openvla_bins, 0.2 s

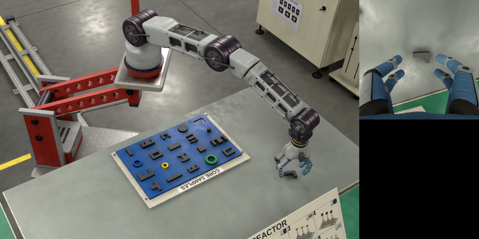R 418 187 1828, -2 71 70, 99 -9 12, 70, tips 18 -43 147, 18 43 146, -18 43 147, -18 -42 147. Base. Camera 1443, 1 -72 -69

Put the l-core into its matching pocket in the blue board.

131 130 127 128 125 126 142 128 128 128 128 128 128 128 128 128 128 128 128 128 128 128
